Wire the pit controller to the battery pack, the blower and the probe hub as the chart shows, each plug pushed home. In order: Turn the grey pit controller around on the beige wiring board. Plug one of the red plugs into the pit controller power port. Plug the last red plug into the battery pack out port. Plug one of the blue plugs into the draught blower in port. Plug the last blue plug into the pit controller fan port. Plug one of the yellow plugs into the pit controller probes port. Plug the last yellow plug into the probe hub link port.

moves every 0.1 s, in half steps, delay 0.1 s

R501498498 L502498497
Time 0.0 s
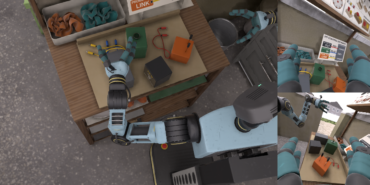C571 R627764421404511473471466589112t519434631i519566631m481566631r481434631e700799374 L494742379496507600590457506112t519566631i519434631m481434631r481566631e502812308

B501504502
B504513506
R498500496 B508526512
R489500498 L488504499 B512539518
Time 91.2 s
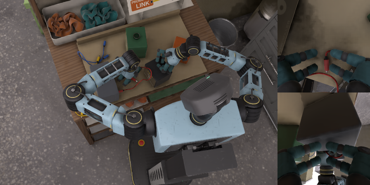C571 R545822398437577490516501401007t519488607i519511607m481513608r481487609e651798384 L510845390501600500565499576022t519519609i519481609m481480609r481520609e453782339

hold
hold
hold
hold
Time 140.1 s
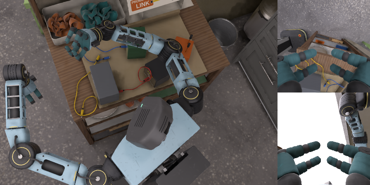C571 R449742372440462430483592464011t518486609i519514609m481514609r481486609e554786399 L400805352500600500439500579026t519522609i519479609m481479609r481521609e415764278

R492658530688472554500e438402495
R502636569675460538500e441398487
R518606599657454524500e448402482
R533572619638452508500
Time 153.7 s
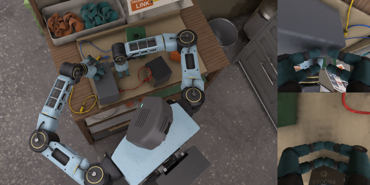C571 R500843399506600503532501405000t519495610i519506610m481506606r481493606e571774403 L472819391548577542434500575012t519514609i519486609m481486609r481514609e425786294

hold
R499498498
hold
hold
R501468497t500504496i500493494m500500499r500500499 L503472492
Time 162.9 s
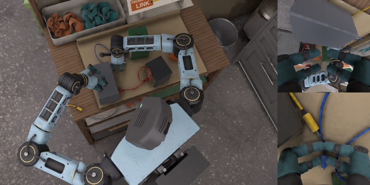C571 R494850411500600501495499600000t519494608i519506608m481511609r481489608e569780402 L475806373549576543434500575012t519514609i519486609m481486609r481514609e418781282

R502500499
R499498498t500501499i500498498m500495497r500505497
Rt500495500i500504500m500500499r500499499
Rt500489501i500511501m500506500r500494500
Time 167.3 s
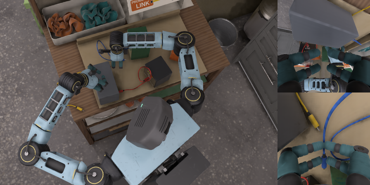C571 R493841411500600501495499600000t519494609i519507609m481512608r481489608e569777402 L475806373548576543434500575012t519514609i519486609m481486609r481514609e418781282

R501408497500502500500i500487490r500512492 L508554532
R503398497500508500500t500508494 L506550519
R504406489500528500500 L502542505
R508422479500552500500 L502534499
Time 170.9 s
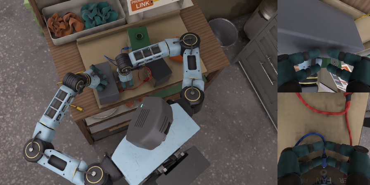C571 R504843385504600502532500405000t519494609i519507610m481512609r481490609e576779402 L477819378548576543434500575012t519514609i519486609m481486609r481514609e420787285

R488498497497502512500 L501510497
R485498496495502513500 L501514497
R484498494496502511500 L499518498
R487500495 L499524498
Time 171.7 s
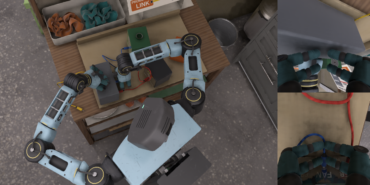C571 R501843384496600499531500405000t519494609i519507610m481511608r481490608e576779402 L477819378547577543434499575012t518514607i519486607m481486609r481514609e421787285

Lt500495498i500508496m500510493r500490493
Lt500493497i500510495m500510493r500490493
Lt500494498i500508497m500506496r500494496
Lt500503504i500494505m500492505r500508505
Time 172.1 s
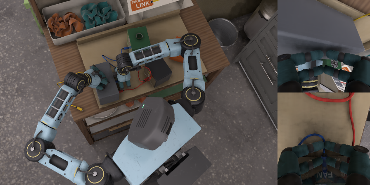C571 R500843384496600499531500405000t519494609i519507610m481511608r481490608e575780402 L477820379547577543435498576002t518511605i519493603m481494604r481506604e421787285

Lm500492505r500508505
Lt500505506i500492506
Lt501505506i500494505
Lt501505506i500493505
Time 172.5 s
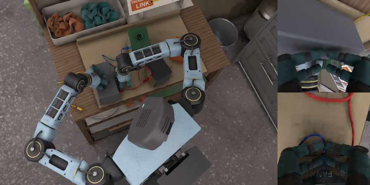C571 R500843384496600499531500405000t519494609i519507610m481511608r481491608e575780402 L477820379547577543435498576005t518512606i519491605m481487608r481513608e421787285

Lt501505507i500492507
R494500496 Lt499506507i500492506
R492500497 Lt499506508i500491506
Li500491506
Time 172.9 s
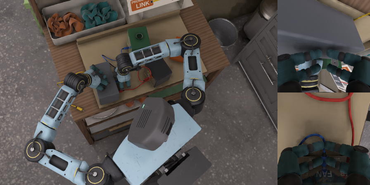C571 R500843384496600499531500405000t519494609i519507610m481511608r481491608e575780402 L477819378547577543435498576007t518513607i519489607m481486609r481514609e421787285

R490500498 Lt501506507i500490507
R489498496 Li500490507
Li500490507
Lt499508508i500489507
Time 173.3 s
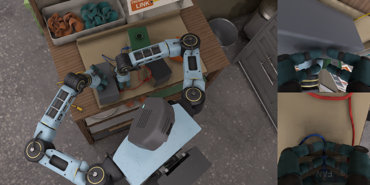C571 R500843384496600499531500405000t519494609i519507610m481511608r481491607e575780402 L477819378547577543434498576008t519512608i519488608m481486609r481514609e421787285

Rm500498499
Li500489507
Lt499509507
R495500498 Li500489506
R497500499t500500499i500498498m500500499r500499500
R502500499t500494500i500504499m500503501r500496501 Lt499509507
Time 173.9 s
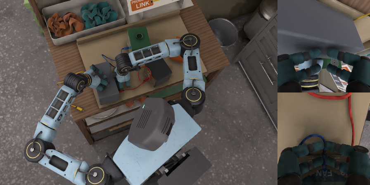C571 R499843383496600499531500405000t519494609i519507610m481511608r481491607e575780402 L477819378547577543434498575010t519513609i519487608m481486609r481514609e421787285

Rt500491500i500508500m500505502r500493502 Lt500510507i500488507
Rt500491500i500509500m500505502
R500502500t500495500i500506500
R500506500 Lt501510507
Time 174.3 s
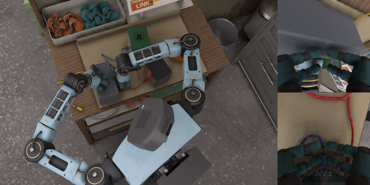C571 R500843383496600499531500405014t519485609i519515609m481515609r481485609e575780402 L477819378547577543435498576010t518514609i519487608m481486609r481514609e421787285

R500508500r500499500
R498508501 Lt501510507i500487508
R498506501
hold
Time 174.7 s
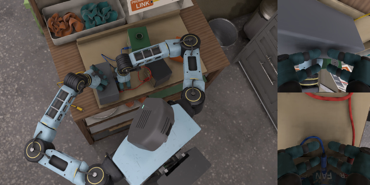C571 R500844383496600499531500405015t519484609i519516609m481516609r481484609e575780402 L477819378547577543435498576010t518514609i519487608m481486609r481514609e421787285

hold
Li500486508
hold
Li500486509
hold
Li500485509
R496502502
Lt500511507
hold
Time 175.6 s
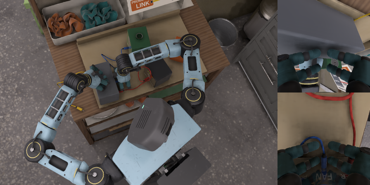C571 R500844384496600499531500405015t519484609i519516609m481516609r481484609e575780402 L477819378547577543435498576011t518514609i519487608m481486609r481514609e421787285

Li500484509
Li500484509
hold
R498502501t500505500i500495500m500495500r500505500 Li500484509
R498504501
Rt500505500i500495500m500495500r500505500
R498504501t500505500i500495500m500500499r500500499
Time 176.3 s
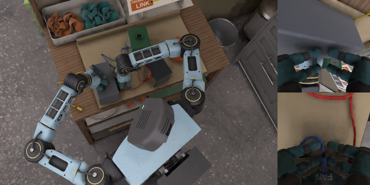C571 R500845384496600499531500405009t519488609i519513609m481513609r481487609e575780402 L477819378547577543434498575011t519514609i519487609m481486609r481514609e421787285

Rt500505499i500495500m500501499r500500499
Rt500505499i500495500
Rt500505500i500495500 Li500483509
Rt500501499i500499499m500499500
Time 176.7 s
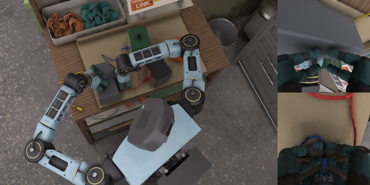C571 R500845384496600499531500405001t519492610i519509610m481514609r481487609e575780402 L477819378547577543434498575011t519514609i519487609m481486609r481514609e421787285

R498500501t500506495i500492493m500491495r500508495 Lt500512507
R498498501t500511490i500485486m500484489r500515489
R496498500t500513488i500481482m500481484r500518485
R493498499 Li500483510
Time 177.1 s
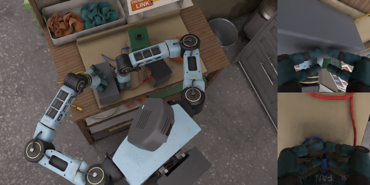C571 R500845384496600499531500405000t519493609i519508609m481512609r481489608e575780402 L477819378547577543434498575011t518514609i519487608m481486609r481514609e421787285

R490498498i500484486 Li500482510
R486500498t500511491
R483500497 Lt501510507
R480500496
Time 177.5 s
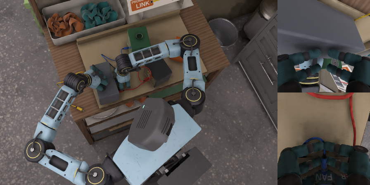C571 R500845383496600499531500405000t519494608i519506607m481512608r481490608e574780402 L477819378547577542435498576012t518515609i519487608m481486609r481514609e421787285

R478498495e481494502
R478498495 Li500481510
R480500496 Lt500510507i500481511
Rm500483485
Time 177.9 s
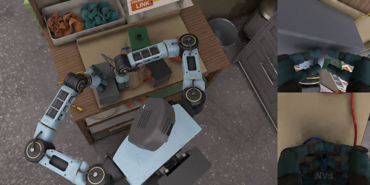C571 R498845383496600499531500405000t519495608i519506607m481512608r481490608e573780402 L477819378547578542434498576012t518514609i519487608m481486609r481514609e421787285

R482500495
hold
Li500480510
Lt499510507
R485500496t500508494i500487490m500486489r500513490
R492500497t500507495i500489492m500488491r500511492
R498500501t500506496i500491494m500490493r500509494
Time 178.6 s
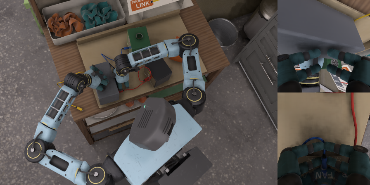C571 R498845383496600499531500405000t519494608i519506608m481512608r481490608e573780402 L477819378547578543434498575011t519514609i519487609m481486609r481514609e420787285

R503500503t500505497i500492495m500491494r500508495
R505500502t500504497i500493495m500492495r500507495 Li500480510
R505500502i500494496r500507496
Rt500504497m500493495r500506496 Li500480510
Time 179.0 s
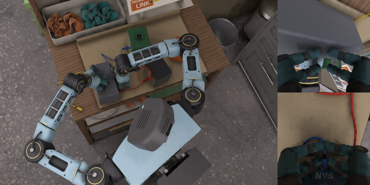C571 R499844383496600499531500405000t519494608i519506608m481512609r481489608e574780402 L477819378547577543434499575011t519514609i519486609m481486609r481514609e420787285

Lt500511507
Rt500504498m500493496
Ri500495497m500494496r500506497 Lt500511506
R501502502t500502498i500497497m500495496r500504497
R500502500t500495500i500504499m500500498r500499499
R499502498t500488500i500512500m500506499r500492500 L499526498
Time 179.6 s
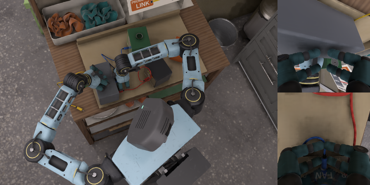C571 R499844383497600499531500405000t519494609i519506609m481512609r481489609e574780402 L477819378547577543434499576012t518514610i519486609m481486609r481514609e421787285

Rt500486500i500514500m500508500r500490500 L499516498
Rt500488501i500513501m500509501r500491501 L499508498
Ri500507501m500505501r500495501 L499498498t501509505
Rt500498500 L502496499
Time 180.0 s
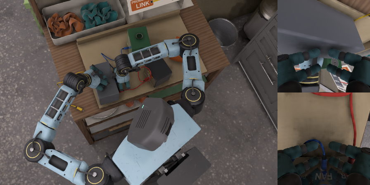C571 R499845383497600499531500405022t519480609i519519609m481519609r481481609e574780402 L476819378547577542434499575015t518516611i519485610m481486609r481514609e420786285

L504498498t500504502i500484506
Rt500501500 Lt500501500i500488504
Rt500501500 Lt500496497i500493502
Lt500492495i500497501
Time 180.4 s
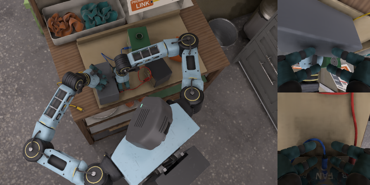C571 R499845383497600499531500405027t519478609i519521609m481521609r481479609e574780402 L476818378548577542434500575031t519523614i519475615m481486609r481514609e420786285

Li500500501
Lt500495497i500502499
Li500504499
R503500497 Li500506497
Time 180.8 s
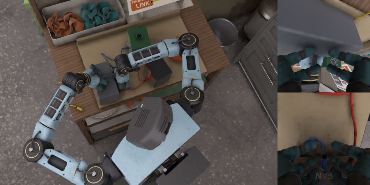C571 R499845383496600499531500405026t519479609i519521609m481521609r481479609e574780402 L476818378548577542434500575023t519515610i519476615m481486609r481514609e420786285

Li500507497
Li500508496
hold
Li500504497
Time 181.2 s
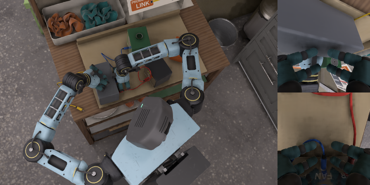C571 R499845383496600499531500405026t519479609i519521609m481521609r481479609e574780402 L476818378548576542434500575016t519514609i519482612m481486609r481514609e420787285

hold
R502496499i500499500m500499500r500501500 L501494497
R504480500t500502499i500496498m500496498r500504498 L501474497
R510456502t500501500i500499500m500499500r500501500 L499450494
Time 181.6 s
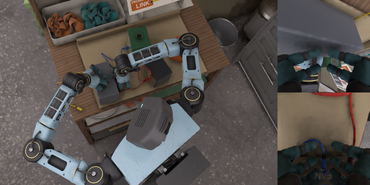C571 R499844383496600499531500405026t519479609i519521609m481521609r481479609e575780402 L476818378548576543434500575013t519514609i519486609m481486609r481514609e420787285

R512432501t500503499i500496498m500496498r500504498 L490436483
R511416500t500500501i500500501m500501501r500500501 L483440472
R504404498 L484460474
R499400503499494498500i500501501
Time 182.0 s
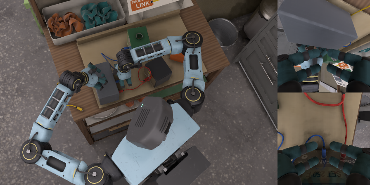C571 R501833384496600499531501405021t519481609i519519608m481518608r481482608e577776402 L475808375548576543434499575012t519514609i519486609m481486609r481514609e419783284

R485408524501472497500r500499500
R471422548501448497500
R455450575503422497500
R445474588503404497500
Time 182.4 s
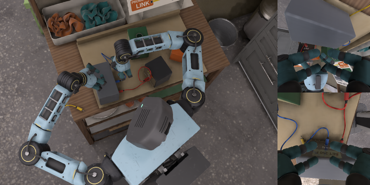C571 R498818389497600499548501412023t519480610i519519609m481520609r481481609e575770403 L474807374548576543434500575012t519514609i519486609m481486609r481514609e418782282

R440492597504396498500e441488500
R442500596504396498500
R452514579504416500500
R468526556504440500500
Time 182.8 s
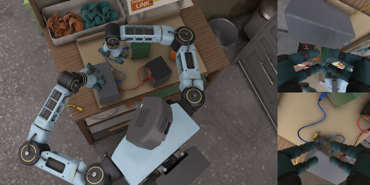C571 R487816407500600498592499460023t519480610i519519609m481520609r481480609e563768403 L474807374548576543434500575012t519514609i519486609m481486609r481514609e418782282

R484524529504466500500
hold
hold
hold
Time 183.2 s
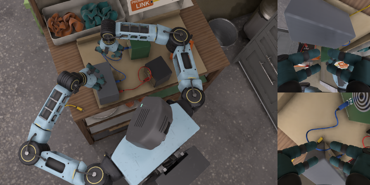C571 R485819411501600500597499474023t519480610i519519609m481520609r481480609e560769402 L474807374548576543434500575012t519514609i519486609m481486609r481514609e418782282

hold
R499500498 B500501499
B504509492
L501498497 B510523480
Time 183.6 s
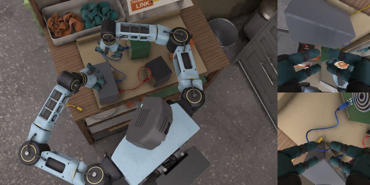C571 R485819411500600500597500474023t519480610i519519609m481520609r481480609e561769402 L474807374549576542434500575012t519514609i519486609m481486609r481514609e418782282

B517536469
B520543463
B520541465
B514531473
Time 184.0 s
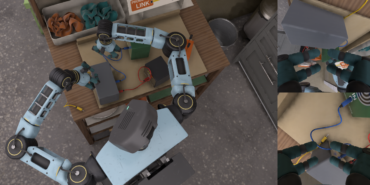C571 R479819411501600500594500465023t519480610i519519609m481520609r481480609e555769397 L466807375552576538441500581012t519514609i519486609m481486609r481514609e405782288

B507515486
hold
hold
hold
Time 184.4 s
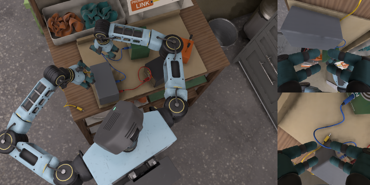C571 R479819411500600500592500462023t519480610i519519609m481520609r481480609e554769393 L464806376554576536445500583012t519514609i519486609m481486609r481514609e396782292

hold
hold
hold
R503498498
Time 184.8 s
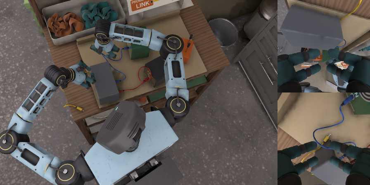C571 R478819411500600500592500462023t519480610i519519609m481520609r481480609e553769393 L463807376554576536444500583012t519514609i519486609m481486609r481514609e397782292

hold
hold
hold
hold
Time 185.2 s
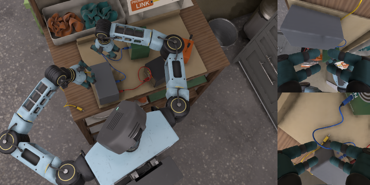C571 R479819411500600500592500462023t519480610i519519609m481520609r481480609e553769393 L464806376553576536444500583012t519514609i519486609m481486609r481514609e397782292

L481496481
R500496496500498500500 L461490463500498500500
R491480482500490500500 L432486439500496500500
R480464463500476500500 L414482424500494500500
